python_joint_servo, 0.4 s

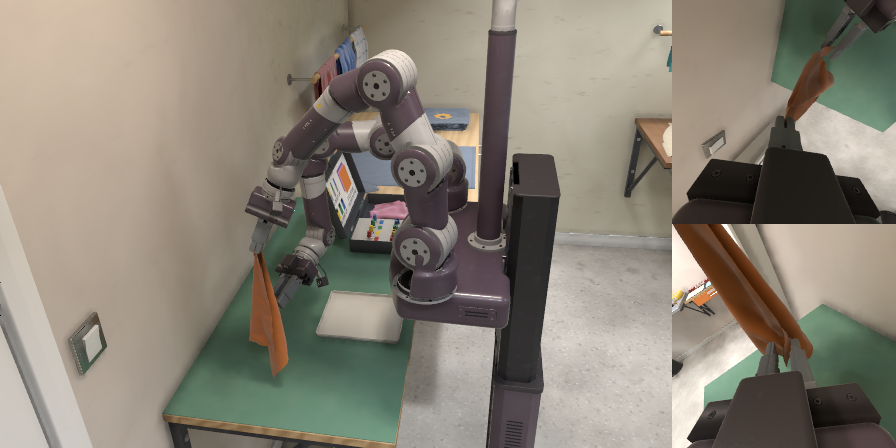R joints -11 60 15 108 -60 -69 9, 437 70 187, 28 88 -38, 90 -38 -20, 20. L joints -14 3 9 123 -35 30 -40, 430 162 400, 38 19 -90, -91 -10 -41, 2. Torso joints 889. Base. Camera -45 1204 1040, 24 -85 -47, -97 -24 -6
right.servo_j([-0.197, 1.055, 0.270, 1.879, -1.040, -1.211, 0.156])
right.gripper.move(0.020)
left.servo_j([-0.243, 0.050, 0.160, 2.145, -0.602, 0.516, -0.702])
left.gripper.move(0.002)
torso.move(0.889)
base.move(0.000, 0.000, 0.000)

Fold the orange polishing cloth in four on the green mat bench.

right.servo_j([-0.196, 1.055, 0.270, 1.879, -1.041, -1.211, 0.157])
right.gripper.move(0.013)
left.gripper.move(0.005)
